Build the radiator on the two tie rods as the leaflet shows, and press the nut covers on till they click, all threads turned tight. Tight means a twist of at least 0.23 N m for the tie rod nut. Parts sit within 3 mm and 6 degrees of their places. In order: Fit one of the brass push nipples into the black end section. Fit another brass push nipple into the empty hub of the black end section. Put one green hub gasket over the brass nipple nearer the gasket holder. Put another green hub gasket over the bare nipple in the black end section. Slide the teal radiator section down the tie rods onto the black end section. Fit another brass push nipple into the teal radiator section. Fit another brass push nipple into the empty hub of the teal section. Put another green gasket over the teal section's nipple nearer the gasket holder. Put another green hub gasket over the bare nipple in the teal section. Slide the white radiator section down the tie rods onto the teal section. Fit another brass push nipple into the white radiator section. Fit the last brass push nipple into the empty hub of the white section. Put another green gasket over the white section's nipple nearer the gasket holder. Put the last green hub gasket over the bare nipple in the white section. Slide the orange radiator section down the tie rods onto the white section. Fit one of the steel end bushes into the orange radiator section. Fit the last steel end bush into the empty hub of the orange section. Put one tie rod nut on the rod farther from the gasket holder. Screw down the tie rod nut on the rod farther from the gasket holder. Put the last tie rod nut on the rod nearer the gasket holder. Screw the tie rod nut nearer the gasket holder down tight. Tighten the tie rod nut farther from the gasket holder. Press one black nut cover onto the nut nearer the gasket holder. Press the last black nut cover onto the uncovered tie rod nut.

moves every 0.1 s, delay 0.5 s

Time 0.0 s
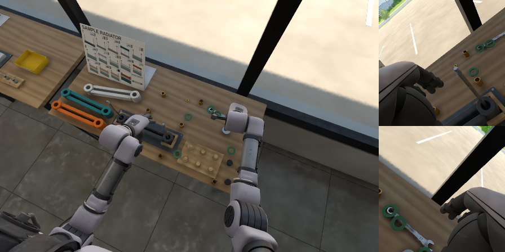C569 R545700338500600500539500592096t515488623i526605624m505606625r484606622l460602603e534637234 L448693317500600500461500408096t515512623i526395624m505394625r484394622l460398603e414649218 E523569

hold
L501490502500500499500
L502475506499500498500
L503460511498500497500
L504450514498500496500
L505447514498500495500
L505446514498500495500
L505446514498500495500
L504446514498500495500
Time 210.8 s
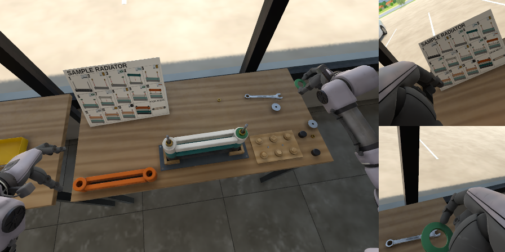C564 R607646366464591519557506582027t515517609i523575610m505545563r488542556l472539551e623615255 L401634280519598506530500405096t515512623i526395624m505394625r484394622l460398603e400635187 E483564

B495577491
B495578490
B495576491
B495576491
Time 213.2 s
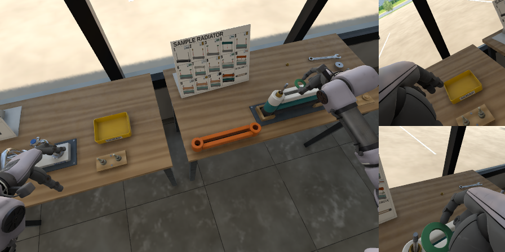C564 R607646365464591519557506582027t515517609i523575610m505545563r488542556l472539551e623615255 L401634280519598506530500405096t515512623i526395624m505394625r484394622l460398603e400635187 E483564

hold
hold
R495505509
R489510517
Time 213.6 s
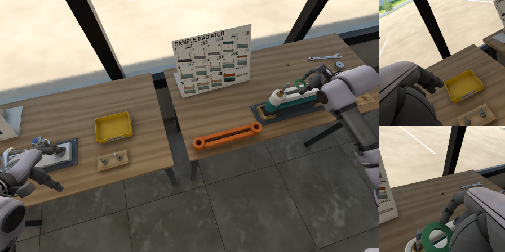C564 R607646366464591519557506582027t515517609i523575610m505545563r488542556l472539551e623615255 L401634280519598506530500405096t515512623i526395624m505394625r484394622l460398603e400635187 E483564

R483514521
R485516519
R492519511
R497523504
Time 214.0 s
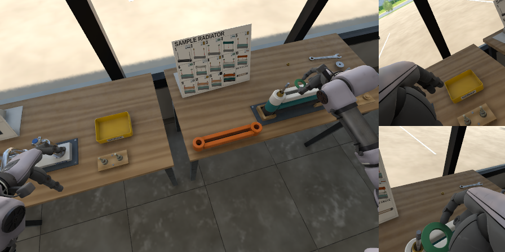C564 R607646366464591519557506582027t515517609i523575610m505545563r488542556l472539551e623615255 L401634280519598506530500405096t515512623i526395624m505394625r484394622l460398603e400635187 E483564

R500532500
R500539500
R499533500
R499520500t503508499r500501500l500501500
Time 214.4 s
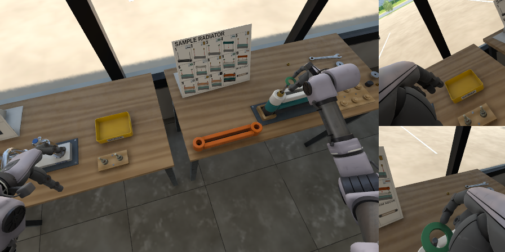C564 R602652374463591518557506582027t515517609i523575610m505545563r488542556l472539551e609624262 L401634280519598506530500405096t515512623i526395624m505394625r484394622l460398603e400635187 E483564

R501513500
R500511500
R500511500
R500510500
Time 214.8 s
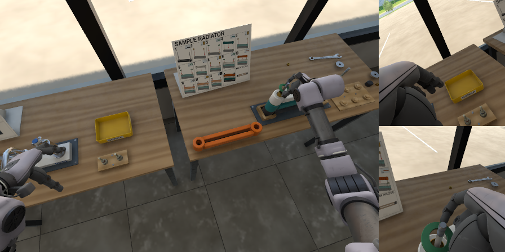C564 R601665374463591518557506582027t515517609i523575610m505545563r488542556l472539551e603629263 L401634280519598506530500405096t515512623i526395624m505394625r484394622l460398603e400635187 E483564

R500510498
R499507498
hold
Rt499508499
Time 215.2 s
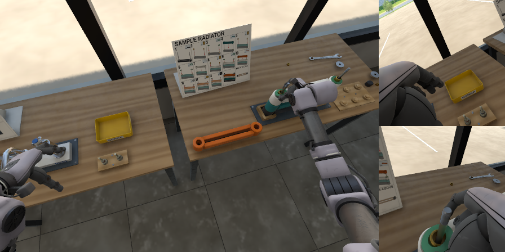C564 R601671374463591519557506582026t517518609i523573609m505545563r488543556l472540551e601631262 L401634280519598506530500405096t515512623i526395624m505394625r484394622l460398603e400635187 E483564

Rt499505499i500495500
Rt499503499
Rt500503499i500495499
R499501500t500504499i499494498
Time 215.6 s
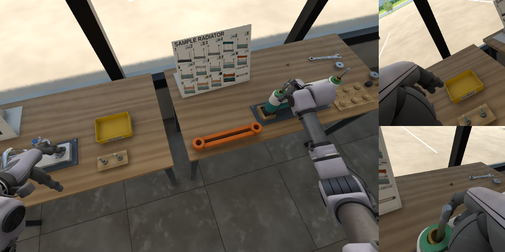C564 R602672374464591519557506582024t517520608i523572608m505545563r488543556l472540551e600631262 L401634280519598506530500405096t515512623i526395624m505394625r484394622l460398603e400635187 E483564

R498502501t501505499
Ri500493498
Rt501506499
R499500500
